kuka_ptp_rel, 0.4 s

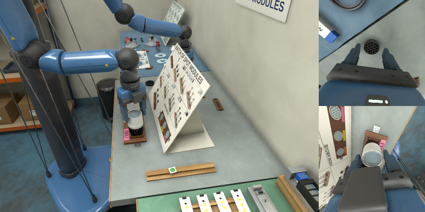R joints -15 3 91 0 -94 50, 445 -119 102, 0 0 -100, -58 -82 0, 66. L joints 28 20 56 0 -76 -132, 485 433 37, 0 0 -100, 97 -24 0, 64. Torso joints 835. Base. Camera 798 -732 605, -31 77 -56, 93 35 -4

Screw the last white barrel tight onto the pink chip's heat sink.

R: GRIP(51.3)
